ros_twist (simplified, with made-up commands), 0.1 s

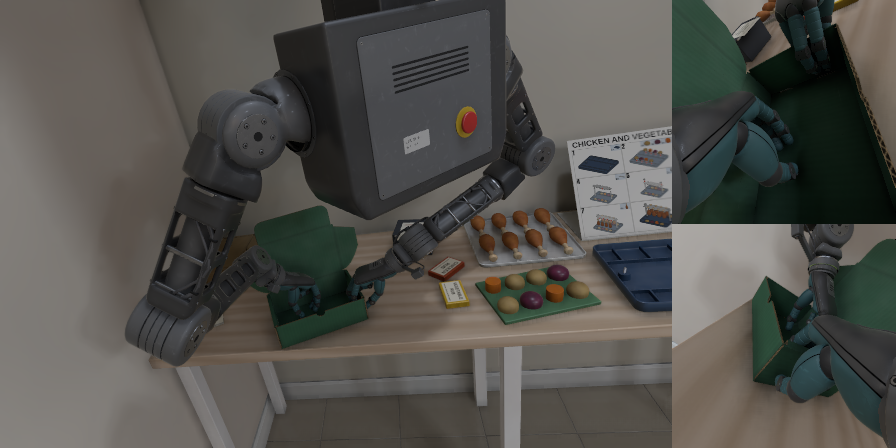R 224 -8 26, 18 22 -96, 60 75 28, 7, tips 15 43 121, 23 62 125, 7 68 127, -10 43 55. L 334 109 18, 0 0 -100, -9 100 0, 24, tips 15 -27 124, 24 -66 125, 6 -66 125, -10 -40 67. Base. Camera -523 441 680, 79 -44 -42, -55 -82 -18

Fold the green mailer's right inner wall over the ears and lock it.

right_twist: {linear: {x: -0.001, y: 0.002, z: -0.003}, angular: {x: -0.07, y: 0.06, z: 0.01}}
right_gripper: {position: 0.000}
right_thumb: {thumb_x: -0.004, thumb_y: 0.027, thumb_z: -0.011}
right_index: {index_x: 0.000, index_y: 0.000, index_z: 0.000}
right_middle: {middle_x: 0.000, middle_y: 0.000, middle_z: 0.000}
right_ring: {ring_x: 0.000, ring_y: 0.000, ring_z: 0.000}
left_twist: {linear: {x: 0.000, y: 0.000, z: 0.000}, angular: {x: 0.00, y: 0.00, z: 0.00}}
left_gripper: {position: 0.024}
left_thumb: {thumb_x: 0.000, thumb_y: 0.000, thumb_z: 0.000}
left_index: {index_x: 0.000, index_y: 0.000, index_z: 0.000}
left_middle: {middle_x: 0.000, middle_y: 0.000, middle_z: 0.000}
left_ring: {ring_x: 0.000, ring_y: 0.000, ring_z: 0.000}
cmd_vel: {linear: {x: 0.000, y: 0.000}, angular: {z: 0.00}}
